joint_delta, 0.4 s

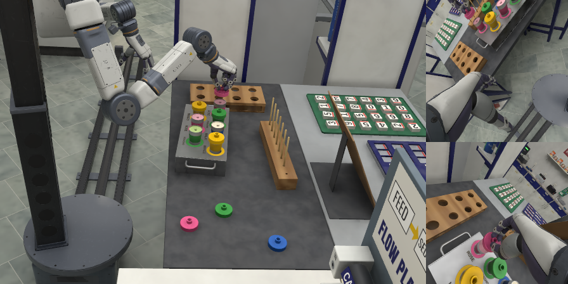R joints 12 19 -16 116 14 -84 19, 524 -182 176, 2 4 -100, 100 9 2, 7, tips 16 37 123, 24 60 125, 6 59 124, -11 43 55, -22 42 50. L joints 14 36 -61 139 18 -94 37, 267 83 130, -23 18 -96, -78 55 29, 96, tips 15 12 123, 21 -106 124, 4 -106 125, -13 -107 122, -28 -104 102. Torso joints 850. Base. Camera 1 -1544 953, 29 77 -57, 95 -30 7

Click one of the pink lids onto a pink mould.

R488499498488494524499493t501509497i499494498m500495498r500500500l501499501 L500501500500500501500500 B500500500
